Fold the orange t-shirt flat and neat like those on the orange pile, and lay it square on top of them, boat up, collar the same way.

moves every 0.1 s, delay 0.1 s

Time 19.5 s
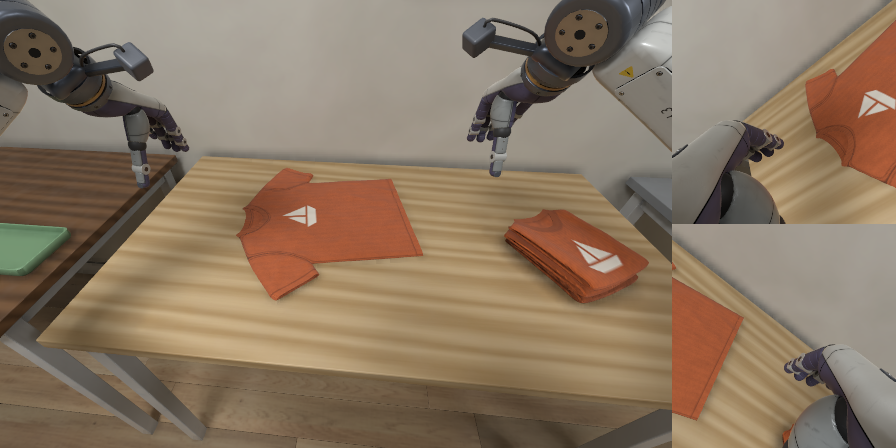C541 R559555356500600500510500600096t515488623i521606624m504606625r487607622l472604602e613548287 L425559355500600500491500400096t515512623i521394624m504394625r487393622l472396602e373558284

hold
B500500505
B500500518
B500500535
B500500549
B500500560
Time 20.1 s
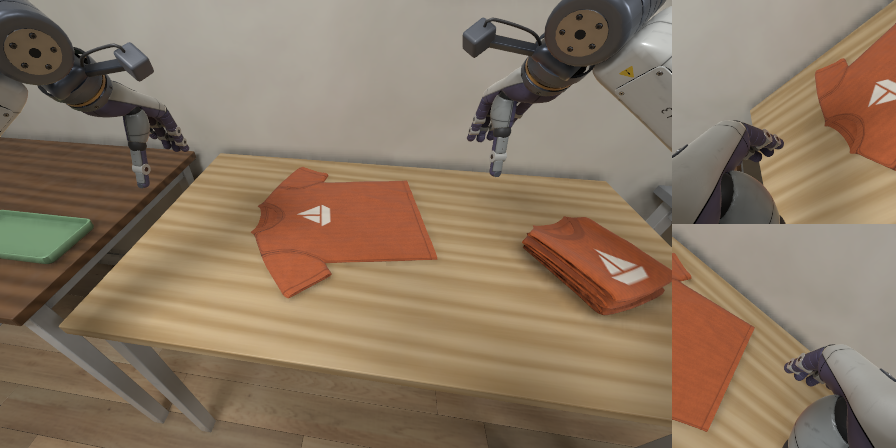C541 R558555356500600500510500600096t515488623i521606624m504606625r487607622l472604602e612548287 L425559355500600500491500400096t515512623i521394624m504394625r487393622l472396602e373558284

B500500565
B500500565
B500500559
B500500548
B500500534
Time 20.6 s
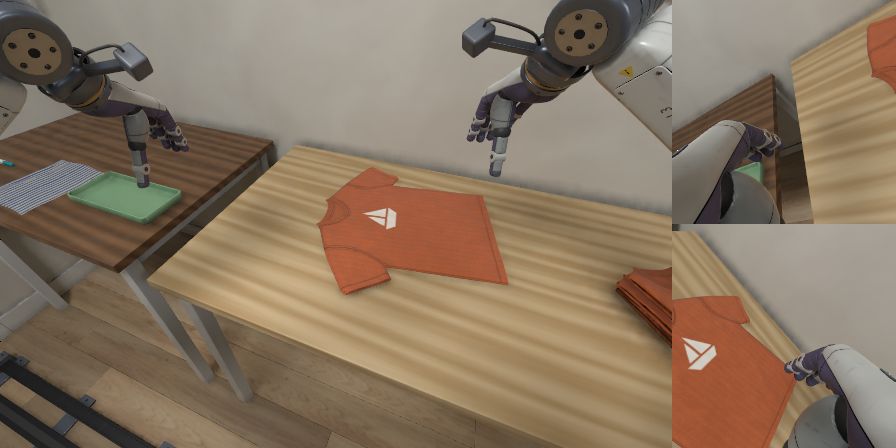C541 R559555356500600500510500600096t515488623i521606624m504606625r487607622l472604602e613548287 L426559355500600500491500400096t515512623i521394624m504394625r487393622l472396602e373558284

B500500516
hold
hold
hold
hold
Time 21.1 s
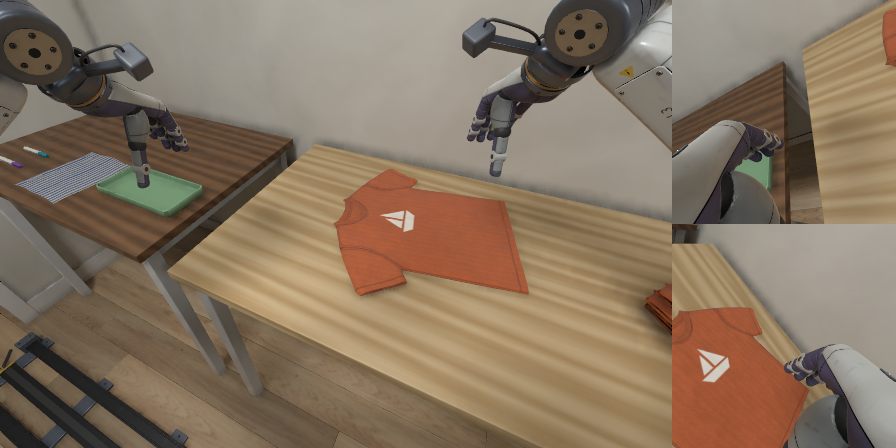C541 R559555356500600500510500600096t515488623i521606624m504606625r487607622l472604602e612548287 L425559355500600500491500400096t515512623i521394624m504394625r487393622l472396602e373558284

hold
hold
hold
R504502500m500499500r500499500 L506501502m500501500r500501500
R507505499t500501500m500499500r500498500l500499501 L513502503t500499500m500501500r500502500l500501501
R512509499500501500500t500508502i500496501m500498500 L521503505500501500500t500492502i500504501m500502500
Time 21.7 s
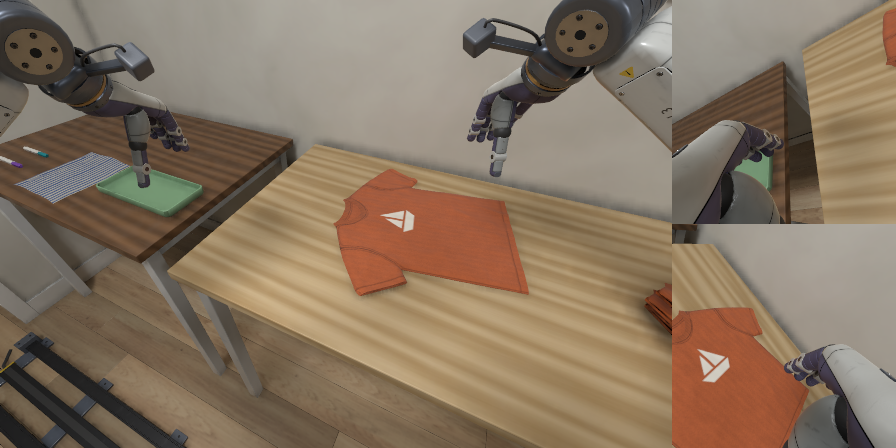C541 R560555356500600500510500600096t515488623i521606624m504606625r487606622l472604602e614549286 L427560356500600500491500400096t515512623i521394624m504394625r488394622l472396602e375558286

R515511498t500504501m500496500r500497500l500497502 L528504507t500496501m500504500r500503500l500503502
R519514498500502500500t500512503i500495502l500498501 L534506510500502500500t500489503i500505502l500502501
R521516498500502500500t500502500i500497500m500495500r500495500l500498501 L538508511500502500500t500499500i500503500m500505500r500505500l500502501
R523520498500502500500t500507501i500495501m500499500l500498501 L542511511500502500500t500494501i500504501m500501500l500502501
R523521498500502500500t500499499i500497500m500496500r500496500l500497501 L542513511500502500500t500500499i500503500m500504500r500504500l500502501
